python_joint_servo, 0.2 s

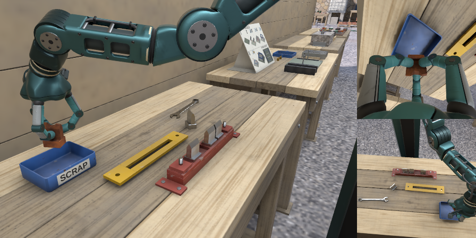R joints -9 43 55 -23 -64 -144, 663 54 107, 0 0 -100, -92 40 0, 17, tips 0 -16 134, 13 7 136, -16 10 137. Torso joints 727. Base. Camera 301 563 389, 13 -91 -40, -99 -15 1
arm.servo_j([-0.159, 0.755, 0.952, -0.396, -1.120, -2.508])
arm.gripper.move(0.017)
arm.move_thumb(0.000, -0.016, 0.134)
arm.move_index(0.013, 0.007, 0.136)
arm.move_middle(-0.016, 0.010, 0.137)
torso.move(0.727)
base.move(0.000, 0.000, 0.000)

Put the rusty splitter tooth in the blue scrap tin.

arm.servo_j([-0.158, 0.753, 0.986, -0.390, -1.147, -2.521])
arm.gripper.move(0.002)
arm.move_thumb(0.000, -0.013, 0.132)
arm.move_index(0.005, 0.004, 0.131)
arm.move_middle(-0.004, 0.002, 0.128)
torso.move(0.703)
